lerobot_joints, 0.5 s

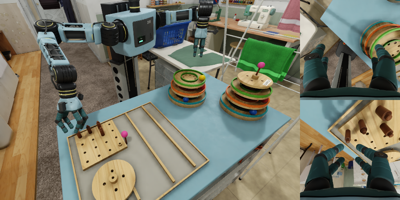R joints 77 133 -94 119 73 -56 -40, 232 -633 102, 22 -33 -92, 84 54 1, 27, tips 19 -21 131, 19 22 131, -19 21 131, -19 -22 131. L joints 95 43 -79 110 -82 102 2, 425 135 224, 0 0 -100, 41 -91 0, 112, tips 19 66 131, 19 -66 131, -19 -66 131, -19 66 131. Torso joints 667. Base. Camera 728 -740 555, -48 61 -63, 80 60 -3
{"right_j1.pos": 76.6, "right_j2.pos": 133.1, "right_j3.pos": -94.4, "right_j4.pos": 118.7, "right_j5.pos": 72.7, "right_j6.pos": -56.3, "right_j7.pos": -39.6, "right_grip.pos": 24, "right_thumb_x.pos": 19.0, "right_thumb_y.pos": -21.5, "right_thumb_z.pos": 131.4, "right_index_x.pos": 18.6, "right_index_y.pos": 21.9, "right_index_z.pos": 131.2, "right_middle_x.pos": -18.6, "right_middle_y.pos": 21.3, "right_middle_z.pos": 131.3, "right_ring_x.pos": -18.6, "right_ring_y.pos": -21.9, "right_ring_z.pos": 130.8, "left_j1.pos": 94.6, "left_j2.pos": 42.9, "left_j3.pos": -79.2, "left_j4.pos": 110.2, "left_j5.pos": -82.0, "left_j6.pos": 101.8, "left_j7.pos": 2.4, "left_grip.pos": 100, "left_thumb_x.pos": 18.6, "left_thumb_y.pos": 66.1, "left_thumb_z.pos": 131.0, "left_index_x.pos": 18.6, "left_index_y.pos": -66.1, "left_index_z.pos": 131.0, "left_middle_x.pos": -18.6, "left_middle_y.pos": -66.1, "left_middle_z.pos": 131.0, "left_ring_x.pos": -18.6, "left_ring_y.pos": 66.1, "left_ring_z.pos": 131.0, "t1.pos": 667.0, "forward.pos": 0.0, "left.pos": 0.0, "turn_left.pos": 0.0}

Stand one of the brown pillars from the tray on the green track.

{"right_j1.pos": 76.3, "right_j2.pos": 131.9, "right_j3.pos": -98.7, "right_j4.pos": 116.6, "right_j5.pos": 70.0, "right_j6.pos": -51.9, "right_j7.pos": -38.4, "right_grip.pos": 24, "right_thumb_x.pos": 19.0, "right_thumb_y.pos": -21.4, "right_thumb_z.pos": 131.4, "right_index_x.pos": 18.6, "right_index_y.pos": 22.2, "right_index_z.pos": 131.0, "right_middle_x.pos": -18.6, "right_middle_y.pos": 21.2, "right_middle_z.pos": 131.4, "right_ring_x.pos": -18.6, "right_ring_y.pos": -21.8, "right_ring_z.pos": 130.9, "left_j1.pos": 94.6, "left_j2.pos": 42.9, "left_j3.pos": -79.2, "left_j4.pos": 110.2, "left_j5.pos": -82.0, "left_j6.pos": 101.8, "left_j7.pos": 2.4, "left_grip.pos": 100, "left_thumb_x.pos": 18.6, "left_thumb_y.pos": 66.1, "left_thumb_z.pos": 131.0, "left_index_x.pos": 18.6, "left_index_y.pos": -66.1, "left_index_z.pos": 131.0, "left_middle_x.pos": -18.6, "left_middle_y.pos": -66.1, "left_middle_z.pos": 131.0, "left_ring_x.pos": -18.6, "left_ring_y.pos": 66.1, "left_ring_z.pos": 131.0, "t1.pos": 667.1, "forward.pos": 0.0, "left.pos": 0.0, "turn_left.pos": 0.0}
